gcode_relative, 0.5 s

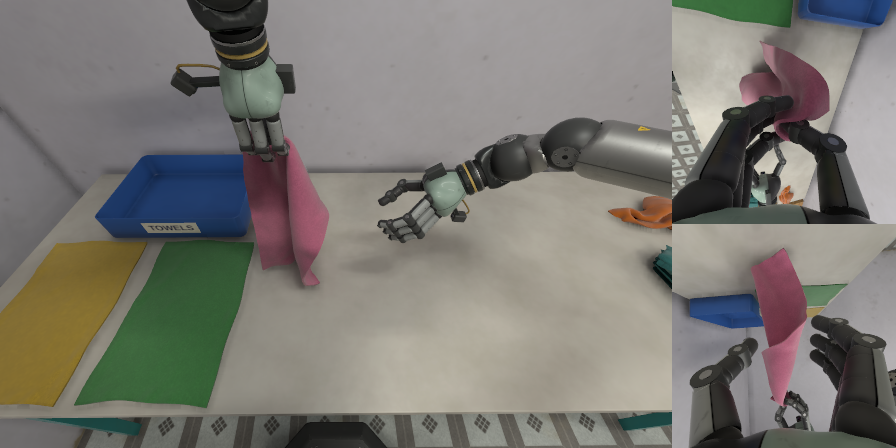R 521 -109 262, -1 82 -57, -100 -1 0, 61, tips 0 -40 145, 23 39 147, 0 39 147, -23 39 147. L 529 105 417, 25 1 -97, 97 0 25, 0, tips 0 3 142, 23 1 142, 0 -15 148, -23 0 143. Base. Head 0 48. Camera 134 -1 665, 67 0 -74, 0 -100 0

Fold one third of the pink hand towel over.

T1 G91 G1 X0.0 Y0.0 Z0.0 A0.0 B0.0 C0.0 S61.8
T2 G91 G1 X0.0 Y0.0 Z0.0 A0.0 B0.0 C0.0 S0.0
